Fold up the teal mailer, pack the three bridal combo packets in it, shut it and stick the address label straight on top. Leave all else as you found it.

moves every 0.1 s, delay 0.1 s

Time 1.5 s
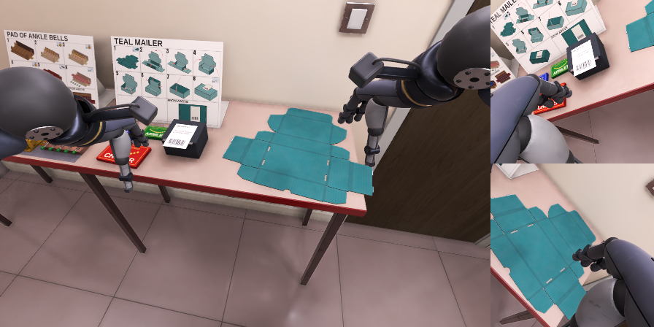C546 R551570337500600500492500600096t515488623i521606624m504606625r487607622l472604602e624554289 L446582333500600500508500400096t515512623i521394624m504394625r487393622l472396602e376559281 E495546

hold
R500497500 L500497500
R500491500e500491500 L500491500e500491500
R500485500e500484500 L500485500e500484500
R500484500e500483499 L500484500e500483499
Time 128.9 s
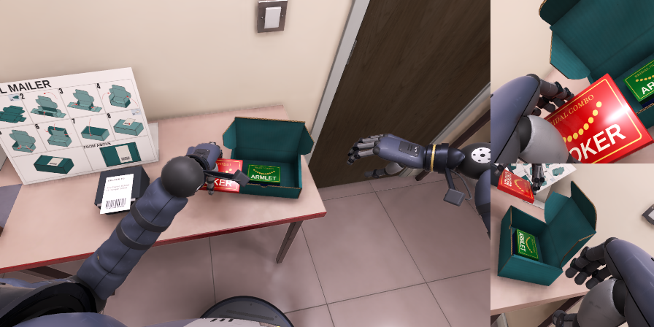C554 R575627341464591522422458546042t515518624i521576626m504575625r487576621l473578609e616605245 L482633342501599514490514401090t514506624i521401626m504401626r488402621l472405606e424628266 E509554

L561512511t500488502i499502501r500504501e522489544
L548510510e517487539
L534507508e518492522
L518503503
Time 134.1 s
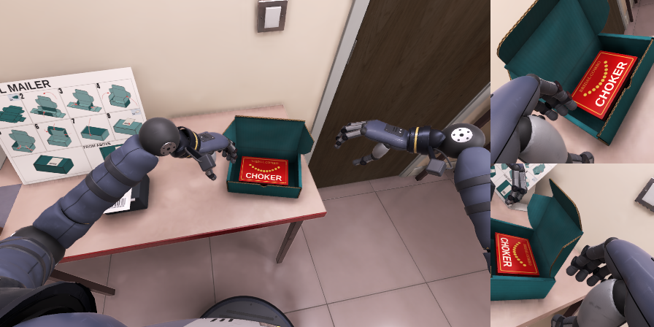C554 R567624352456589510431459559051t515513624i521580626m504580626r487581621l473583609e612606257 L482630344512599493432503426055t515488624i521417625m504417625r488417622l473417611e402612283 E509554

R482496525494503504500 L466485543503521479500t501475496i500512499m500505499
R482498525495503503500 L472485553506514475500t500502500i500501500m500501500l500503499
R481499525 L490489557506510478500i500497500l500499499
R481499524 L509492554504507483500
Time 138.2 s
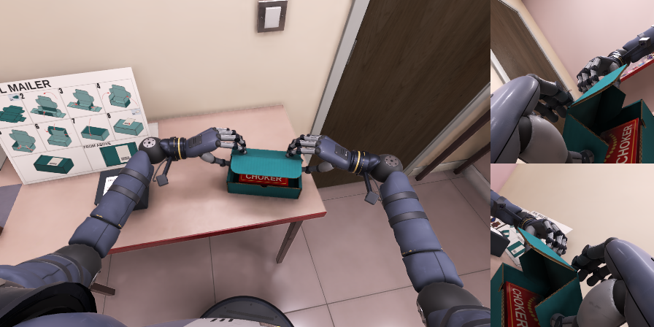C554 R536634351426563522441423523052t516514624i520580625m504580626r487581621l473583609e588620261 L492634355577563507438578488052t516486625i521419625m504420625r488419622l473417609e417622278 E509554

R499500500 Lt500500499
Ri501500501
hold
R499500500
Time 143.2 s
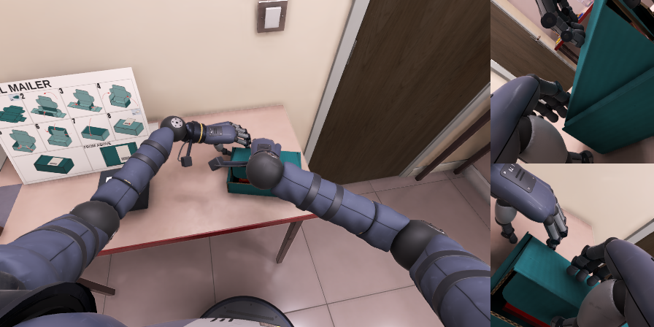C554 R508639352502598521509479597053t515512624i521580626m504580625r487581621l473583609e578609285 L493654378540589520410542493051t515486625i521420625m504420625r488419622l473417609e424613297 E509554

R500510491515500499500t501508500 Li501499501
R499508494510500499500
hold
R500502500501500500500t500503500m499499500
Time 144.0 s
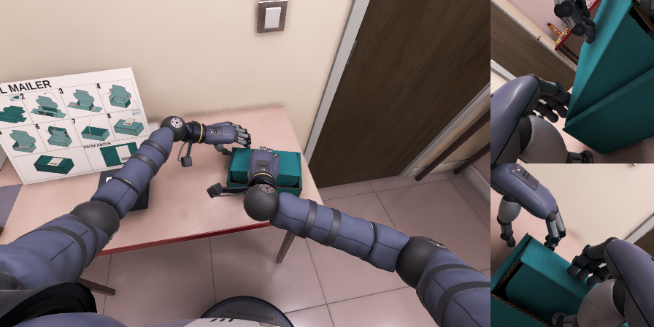C554 R508642349504593536509464593051t515515624i520581625m503582625r487581621l473583609e580613279 L493654378540589520410542493052t515486625i521419625m504420625r488419622l473417609e424613297 E509554

R501496498474500502500 Li500501500
R500499497475500502500m500495500e491491516
R500504497479500502500t500500499i501498500
R500507497484500502500t499498499i501500500m500493499
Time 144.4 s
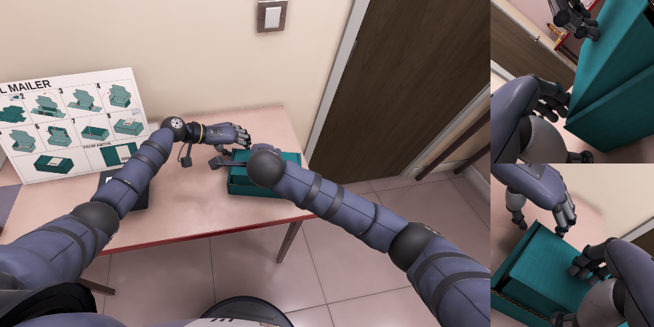C554 R508640347500600503509497600050t516516625i520580625m504583626r487581621l473583609e577610284 L493654377540589520410542493052t515486625i521420625m504420625r488419622l473417609e424613297 E509554

R500511497491500501500t499498499
R500512498
R500512498t500499500m501496500
R500510499m501498500
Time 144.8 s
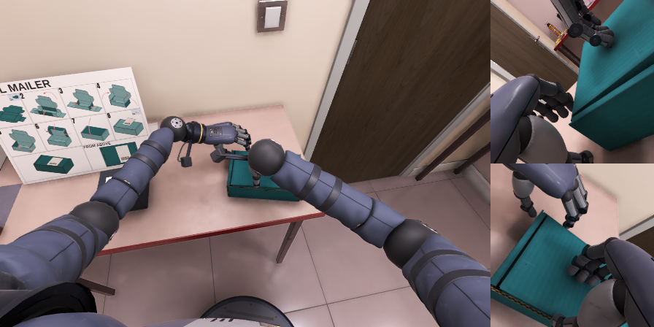C554 R508644346499600492509508599050t515514624i521580625m504578625r487581621l473583609e576609286 L493654378540589520410542493052t515486625i521420625m504420625r488419622l473417609e424614297 E509554

R500507499i500500501m500502500
Rm500504500
hold
hold
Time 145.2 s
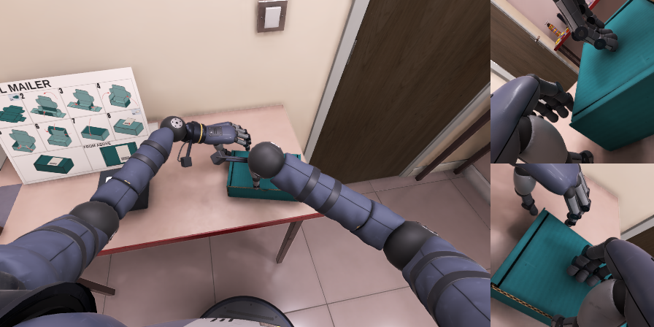C554 R508645346499600493509507599052t515513624i521580625m504579625r487581621l473583609e576610285 L493654378540589520410542493052t515486625i521420625m504420625r488419622l473417609e424614297 E509554

R501491501499498500500t500504500i500497500m500497500r500497500l500496500 L500486503t500497500i500503500m500503500r500504500l500504500
R504480503499495500500t500505500i500495500m500490500r500495500l500495500 L498471504t500488500i500512500m500511500r500512500l500513500
R510476510500486500500t500505500i500495500m500494501r500495500l500495500 L486461497499498497500i500512500m500512500r499512500l500513500
R516483514501478500500t500504500i500495500m500496500r500495500l500495500 L472462486497497494500t500499499i500501500m500501500r500505500l500505500
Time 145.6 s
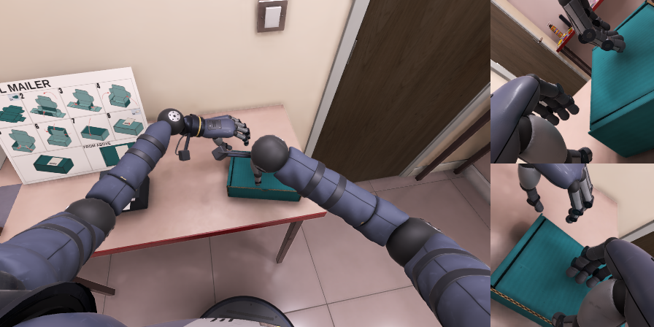C554 R509640346499600492503508600043t515517624i521576625m504574625r487577621l473579609e577609286 L492646378541589520410543493038t515480625i521427626m504427625r488427622l473426609e422612298 E509554

R518488516501474501500t500504500i500495500m500498500r500495500l500495500e531481503 L460469477495497492500t501489497i500506498m500503499r500504500l500503500
R518491517501473501500t500504500r500496500 L454477472494496491500t500497500i500504500m500504500
R519492518501473501500t500504500 L451482470494495491500i500504500m500504500
R519493517501473502500t500508499i500495499m500498500 L451484469495494490500t500500501i500499500m500500501
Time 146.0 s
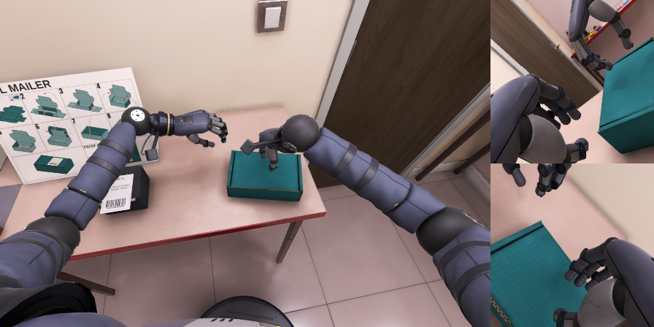C554 R517635354502600493466507594035t515521624i521571625m504571625r487572621l472573609e588601288 L476634369550585517416552484025t515472624i521434625m504432625r488433622l473431609e407612288 E509554

R519492517501473502500t500501500i500499500m500499500 L451487468496489488500t501483495i500508498m500504499
R519492517502473501500t500507499i500496500m500498500 L451492466497483486500t500499500i500499500m499500500e471501435
R519492517502473501500t500498500i500502500m500501500 L451496465497479485500i500499501m500501500e480503427
R519492517501473501500i500502500 L452499465498476485500t499509502
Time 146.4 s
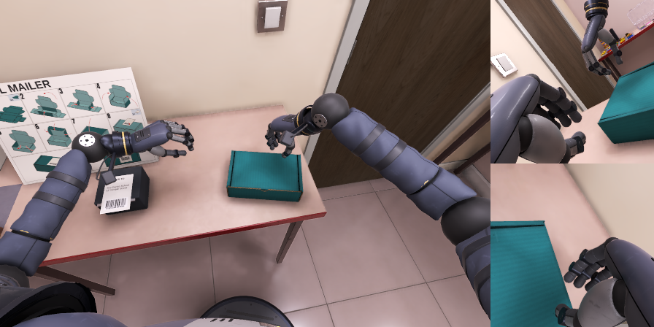C554 R525632361502600496432504573026t515527624i521568625m504569625r487571621l472573609e595594289 L455628355560576524431565467017t515466623i521436625m504433625r488433622l473431609e394612266 E509554

R518492517501473501500t500496501 L453500465498475485500
R518493517502472501500 L453501465498475485500
R519493517502472501500 L452501465498474485500
R518493517501474501500 L452501465498474485500
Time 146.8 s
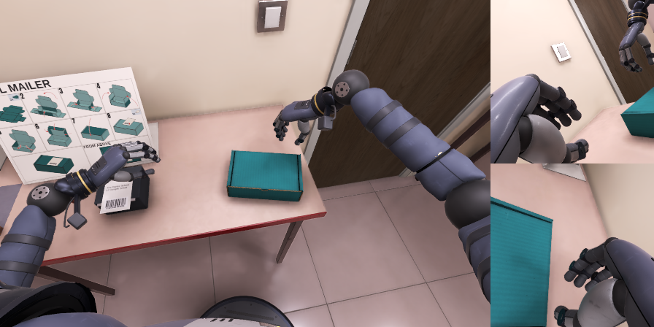C554 R532629368502600498411503546032t515523624i521570625m504571625r487571621l472573609e595588294 L438627343564565541458574448024t515473624i521434626m504433625r488433622l473431609e395615234 E509554

R514493514501478501500 L453501464498475485500
R510496509501484501500 L455502462499475485500e543498451
R506498505501491501500 L465507455504480488500e553500458
L479515449509485492500e561504468
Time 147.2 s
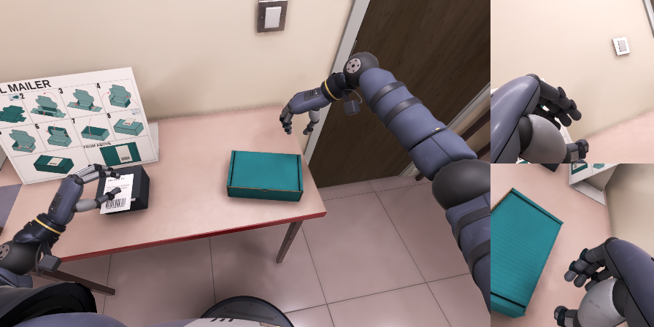C554 R538627374500600500401500514032t515523625i521570625m504571625r487571621l472573609e589583300 L417627326556551565501578438024t515473624i521434626m504433625r488433622l473431609e412615210 E509554

L493527450513492497500e557507483
L502536459513497501500e542508497
L503538478509499501500e522509507
L501533494
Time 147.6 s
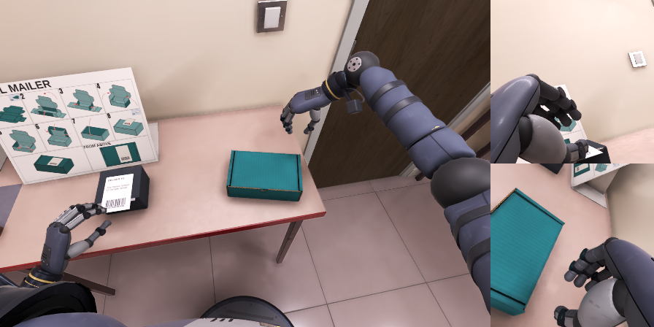C554 R538626374499600500401499513032t515523625i521570625m504571625r487571621l472573609e588582301 L414637308550537578509588453024t515473624i521434626m504433625r488433622l473431609e433618202 E509554

L500520500
L500508500
hold
hold
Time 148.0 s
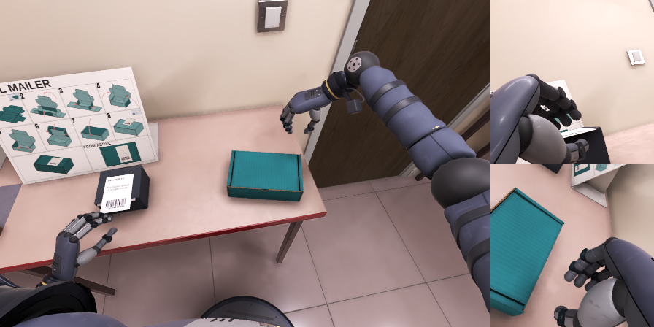C554 R538626374500600500401500513032t515523625i521570625m504571625r487571621l472573609e588582301 L414644308551535579509588454024t515473624i521434626m504433625r488433622l473431609e435620205 E509554

hold
L500500500
L499500503
L498500509
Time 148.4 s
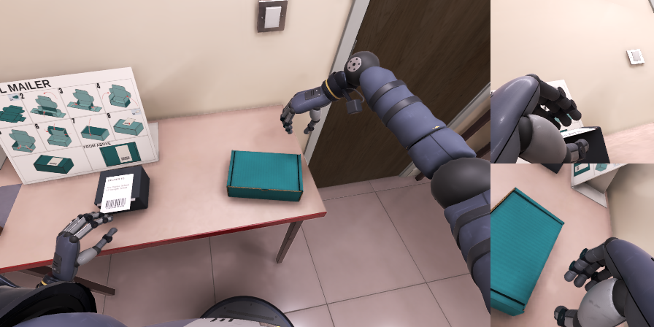C554 R538626374500600500401500513032t515523625i521570625m504571625r487571621l472573609e588582301 L414644308551536579509588454024t515473624i521434626m504433625r488433622l473431609e435620205 E509554

L497501516
L496501521
L496500521
L497500517
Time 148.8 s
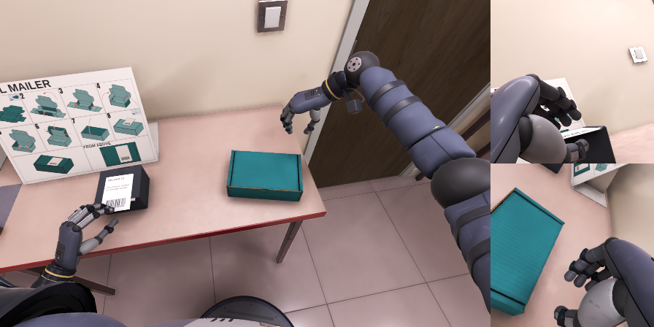C554 R538626374500600500401500513032t515523625i521570625m504571625r487571621l472573609e588582301 L412644315551536579509588454024t515473624i521434626m504433625r488433622l473431609e433622210 E509554

L499500510
L500499504
hold
L500500500
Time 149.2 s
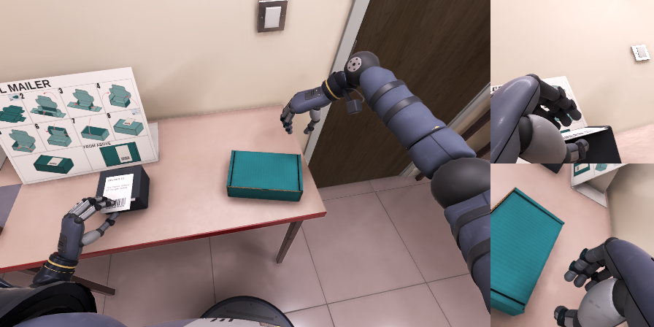C554 R538626374500600500401500513032t515523625i521570625m504571625r487571621l472573609e588582301 L412644319551536579509588454024t515473624i521434626m504433625r488433622l473431609e431624213 E509554

hold
Lt500495500i500506500m500505500r500506500l500505500
hold
Lt500495500i500506500m500505500r500506500l500505500
Lt500496500i500506500m500505500r500506499l500505500
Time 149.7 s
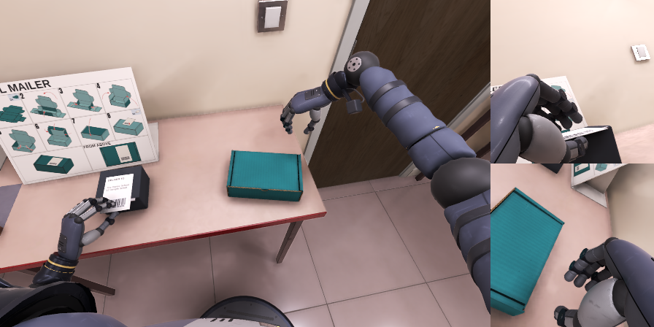C554 R538626374500600500401500513032t515523625i521570625m504571625r487571621l472573609e588582301 L412644319551536579509588454015t515469624i521439626m504438625r488438622l472435609e431624213 E509554

Lt500496500i500506500m500505500r500506500l500505500
Lt500496500i500506500m500505500r500506500l500505500
Lt500496500i500506500m500505500r500505500l500505500
Lt500495500m500505500r500500499l500505500
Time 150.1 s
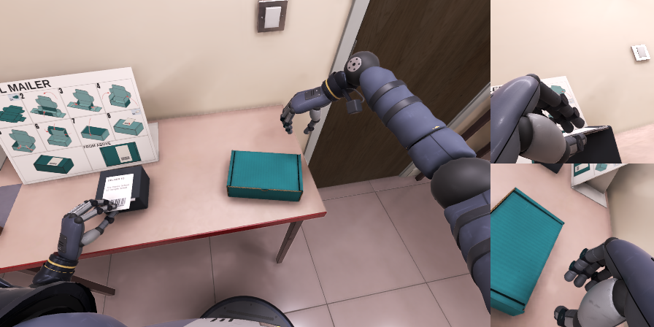C554 R538626374500600500401500513032t515523625i521570625m504571625r487571621l472573609e588582301 L412644319551536579509588454005t515465624i521446626m504444625r488444622l472442609e431624213 E509554

Lt500495500m500505500l500505500
Lt500498500i500504499m500501500r500502499l500506500
Lt500495498i499505498m500502498r500502499l500505500
Lt501492497i499505498
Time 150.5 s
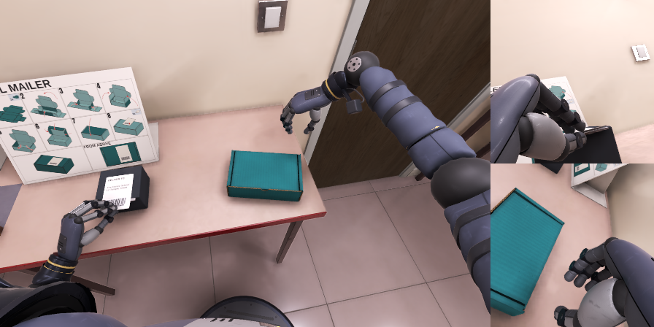C554 R538626374500600500401500513032t515523625i521570625m504571625r487571621l472573609e588582301 L412644319551536579509589454000t515463625i521450626m504446626r487444622l472448609e431624213 E509554

Lt501490497i499505498m500504498l501502500
hold
Lt501492498
Lm500503499l500502499
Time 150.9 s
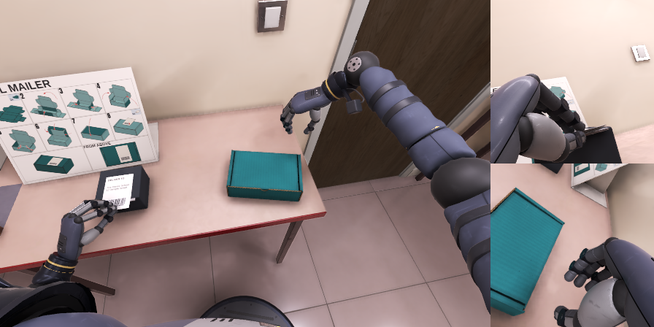C554 R538626374500600500401500513032t515523625i521570625m504571625r487571621l472573609e588582301 L412644319550536579509589455000t515462625i521451625m504447625r487444621l472449610e431624213 E509554

hold
hold
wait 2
L499496502495500499500
L499489504491500498500
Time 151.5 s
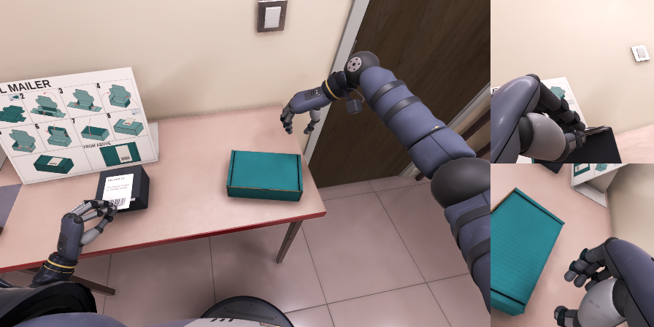C554 R538626374500600500401500513032t515523625i521570625m504571625r487571621l472573609e588582301 L412644319550535579509589455000t515462625i521451625m504447625r487444621l472449610e431624213 E509554

L498482508488500497500t500493498e481487485
L497478513486500497500t500495498
L497474516486500497500i500504499m501500500r500499500
L497473517488500498500m500499500
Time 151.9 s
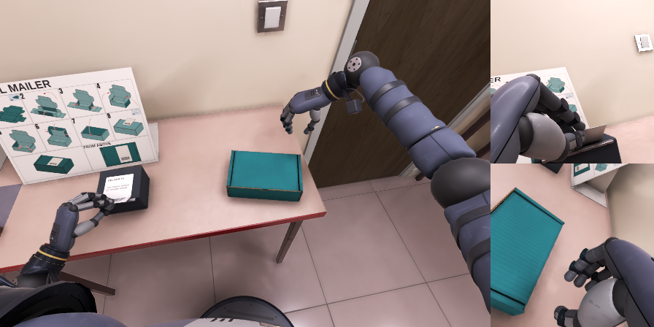C554 R538626374500600500401500513032t515523625i521570625m504571625r487571621l472573609e588582301 L411638322552546572511580440000t515462625i521450625m504449624r487445621l472451609e424619208 E509554

L497473516491500499500
L497473515495500499500t500495499
L498471512e477488502
L501471508503500500500t500495499m500502500e487493502
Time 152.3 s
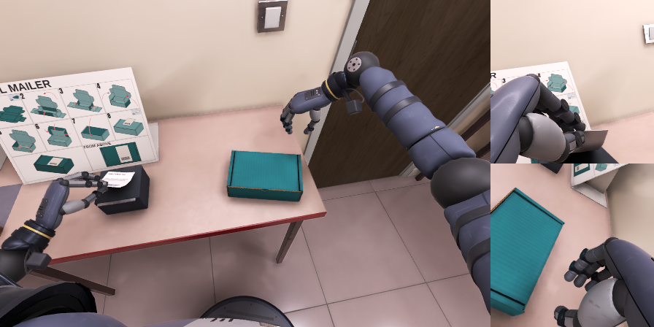C554 R538626374500600500401500513032t515523625i521570625m504571625r487571621l472573609e588582301 L410627328554555564513570430000t515462624i521451625m504448625r487444621l472451609e409612207 E509554

L516476507508501501500m500502499e503504503
L534483508510502502500
L547492510508503501500
L552499509505504501500
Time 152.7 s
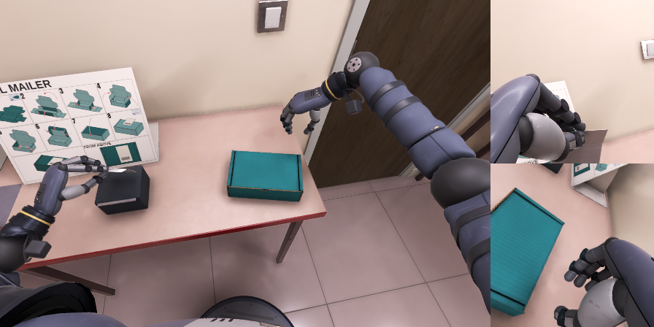C554 R538627374500600500401500513032t515523625i521570625m504571625r487571621l472573609e589582301 L414617332554551567512575435000t514462625i521451625m504448625r487444621l472451609e409613208 E509554

L553503509503504500500e513511507
L553503508503504500500e511510508
L552503508502504500500t501494498i500505498
L552502508502504500500t501493498m500502499
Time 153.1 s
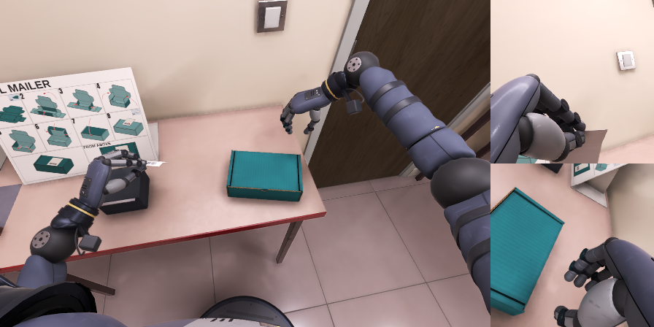C554 R538626374500600500401500513032t515523625i521570625m504571625r487571621l472573609e588582301 L439617336558546568507580440000t514462625i521450625m504448625r487444621l472451609e415618212 E509554

L553503509503504500500
L553503509503504500500e515512516
L553503508502504500500m501503499e510510518
L553503508502504500500e505509521
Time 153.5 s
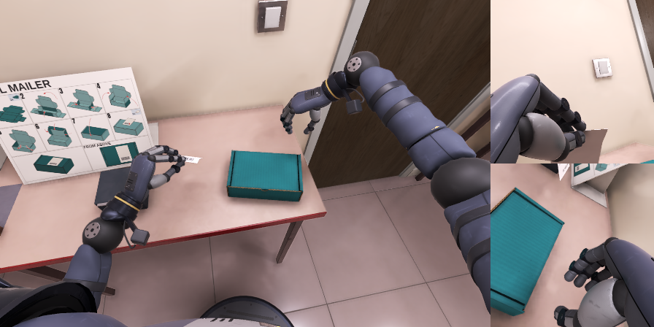C554 R538626374500600500401500513032t515523625i521570625m504571625r487571621l472573609e588582301 L462618340561543566504582443000t515461624i522451625m504448625r487444621l472451609e421623218 E509554

L552502508503504500500e509511523
L552503508503504501500e516511522
L553503509502504500500e523511522
L553502509502504500500
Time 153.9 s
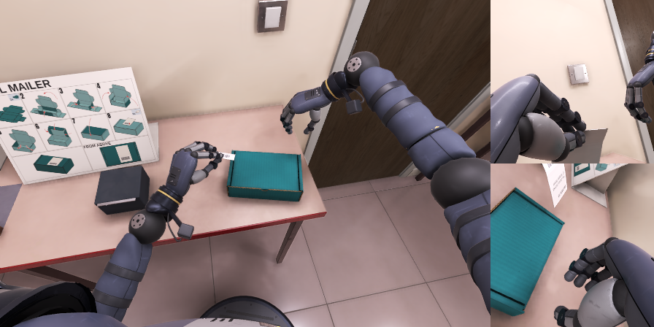C554 R538626374500600500401500513032t515523625i521570625m504571625r487571621l472573609e589582301 L482619343564541565501584446000t515462624i522451625m504448625r487444621l472451609e426628227 E509554

L553502508502504500500
L551503508502504500500
L541503507502504500500
L530502504502503501500
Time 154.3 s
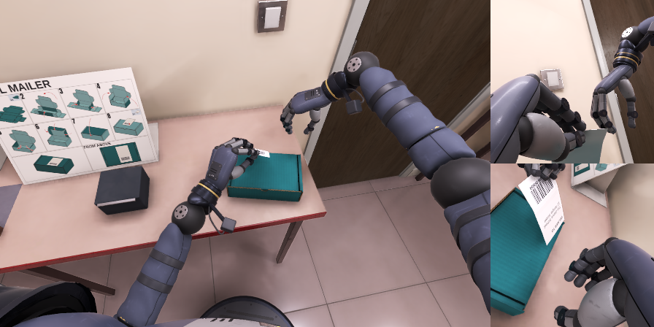C554 R538627374500600500401500513032t515523625i521570625m504571625r487571621l472573609e588582301 L507620347568539562498586449000t515462624i522451625m505448625r487444621l472451609e440632235 E509554

L515501502
L504500500
hold
hold
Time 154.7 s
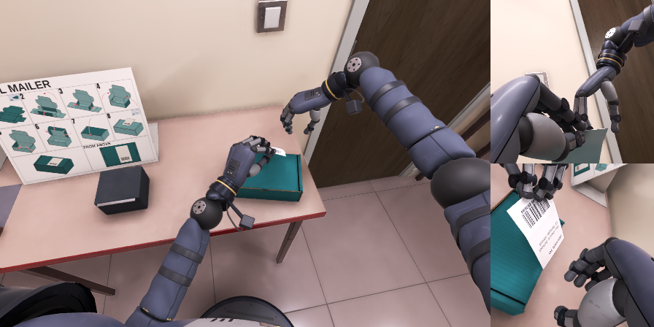C554 R538627374500600500401500513032t515523625i521570625m504571625r487571621l472573609e588582301 L515620349570538561495587450000t515462624i522451625m505448625r487444621l472451609e447632237 E509554

hold
hold
L503502502496497497500e503500499
L505505503493493494500e509499496
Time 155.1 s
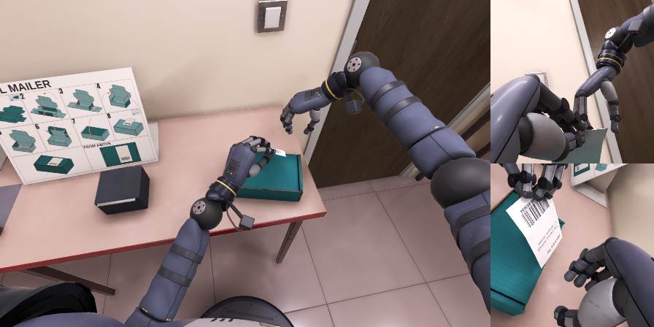C554 R538627374500600500401500513032t515523625i521570625m504571625r487571621l472573609e588582301 L515620348570538561495587450000t515462624i522451625m505448625r487444621l472451609e446632237 E509554

L506507503492492493500e515499493
L505507502493493494500e516498493
L504503501495496496500e511499496
R500499500 Le504499498
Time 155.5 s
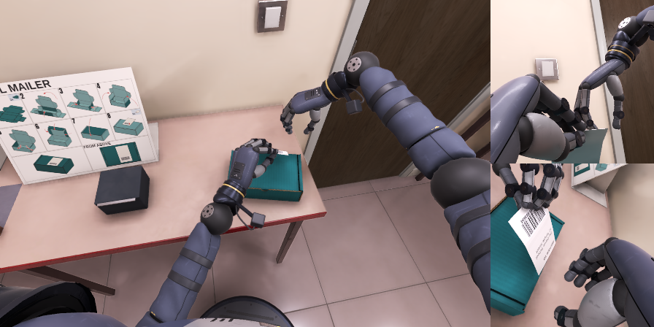C554 R538626374500600500401500513032t515523625i521570625m504571625r487571621l472573609e588582301 L517623350567539563508581442000t515462624i522451625m505448625r487444621l472451609e452631235 E509554

hold
L499500500
hold
hold
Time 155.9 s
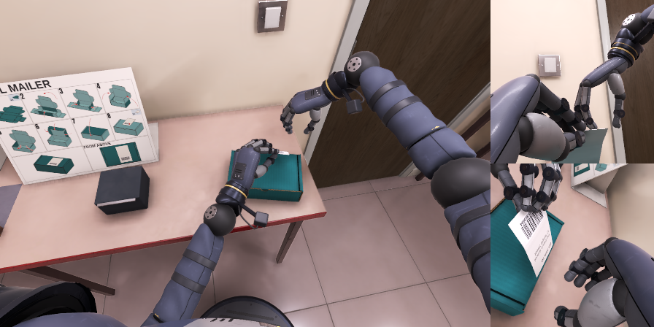C554 R538626374500600500401500513032t515523625i521570625m504571625r487571621l472573609e588582301 L518623350567539563510580440000t515462624i522451625m505448625r487444621l472451609e453631235 E509554

Le498501501
Le495501503
Le493501503
Lt502493498m500504498e494501503
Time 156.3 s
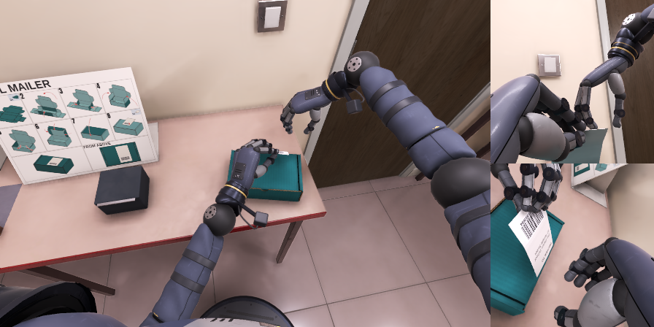C554 R538626374500600500401500513032t515523625i521570625m504571625r487571621l472573609e588582301 L518623350567539563510580440000t515462624i522451625m505448625r487444621l472451609e452631235 E509554

Le495501503
hold
Le497500502
hold
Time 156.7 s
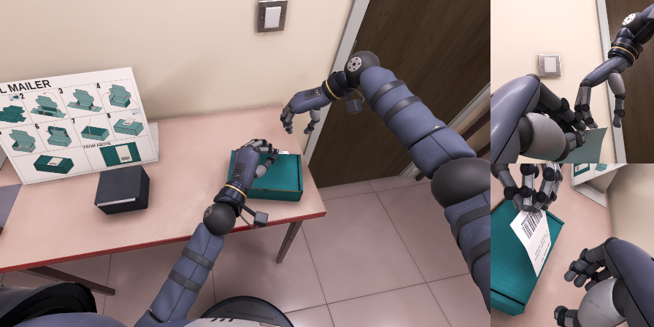C554 R538626374500600500401500513032t515523625i521570625m504571625r487571621l472573609e588582301 L518623350567539563510580440000t515462625i522451625m504449625r487444621l472451609e450632236 E509554

L500503500501500501500e497500502
L500508499502501501500e496500501
L499511499e498500500
L499512500500501501500e501500499
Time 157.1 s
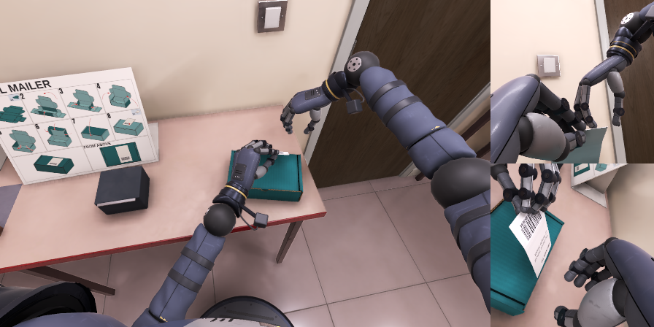C554 R538626374500600500401500513032t515523625i521570625m504571625r487571621l472573609e588582301 L518624350567539563509581441000t515462625i522451625m504449625r487444621l472451609e448632237 E509554

L500512496e502499495
L500513491e502498490
R492504495499503500500 L499515487501500500500e501498487
R480511488497508500500 L499516487e500498488
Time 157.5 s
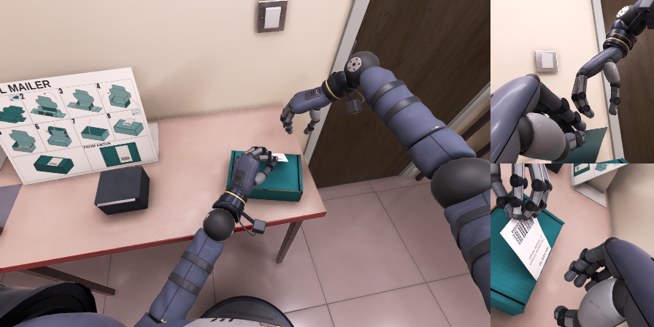C554 R538626374500600500401500513032t515523625i521570625m504571625r487571621l472573609e588582300 L518629348567539563508581441000t515462625i522451625m504449625r487444621l472451609e449631235 E509554

R472516483496511501500 L499518489e499499491
R470517482496511501500 L499518491e498499493
R472518480496510501500 L499520492e498499496
R475519478497508501500 L499520494e499499497
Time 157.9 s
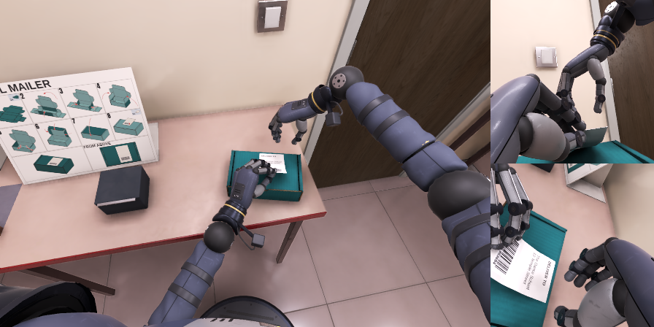C554 R528632368499600495403500526032t515523625i521570625m504571625r487571621l472573609e589588297 L517637343567539563508581442000t515462625i522451625m504449625r487444621l472451609e449631231 E509554

R481518479498505501500 L499515496e500500498
R488515483 L500507498e500500499
R493509489 L500501499e500500499
R497504495 Lt501495499i499504499m500502499
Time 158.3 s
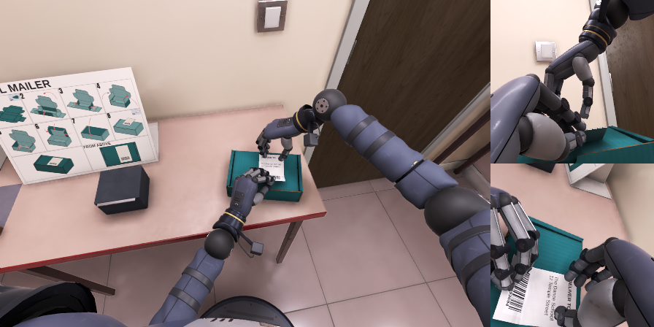C554 R520639359497600492406500534032t515523625i521570625m504571625r487571621l472573609e589594293 L517643341567539563508581442000t515462625i522451625m504449625r487444621l472451609e449631230 E509554

hold
hold
R500500500
R500505501
